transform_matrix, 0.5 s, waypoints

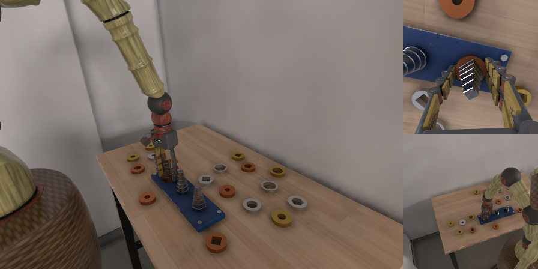R 504 -51 42, -1 1 -100, 5 100 1, 56. Base. Camera 3 -643 533, 70 58 -41, 62 -79 -6
matrix: -0.999 0.048 -0.007 0.504 0.048 0.999 0.006 -0.051 0.007 0.005 -1.000 0.042; gripper: 0.056
base: 0.000 0.000 0.000

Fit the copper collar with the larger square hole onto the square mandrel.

matrix: -0.999 0.048 -0.006 0.504 0.048 0.999 0.000 -0.052 0.006 0.000 -1.000 0.042; gripper: 0.067
